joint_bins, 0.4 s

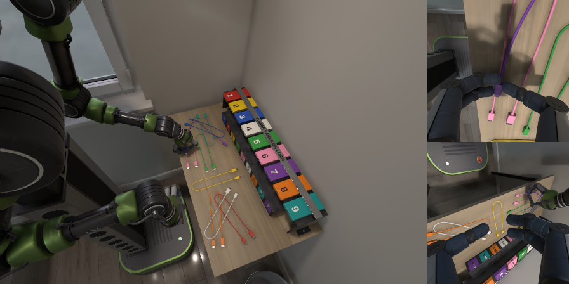R joints -4 -46 136 -9 -79 -77, 230 -156 177, 24 53 -81, 0 84 54, 25, tips 0 -22 130, 12 21 130, -12 21 130. L joints -20 -27 99 -18 -35 -153, 321 154 9, 0 0 -100, 100 -7 0, 6, tips 0 15 128, 12 -5 130, -12 -12 130. Torso joints 782. Base. Camera 260 -436 910, 20 54 -82, 95 -33 1

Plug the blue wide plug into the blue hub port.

128 128 128 128 128 128 52 128 128 128 128 128 128 128 128 128 128 127 128 128 129 128 51 128 136 130 128 112 129 128 119 129 128 128 128 128
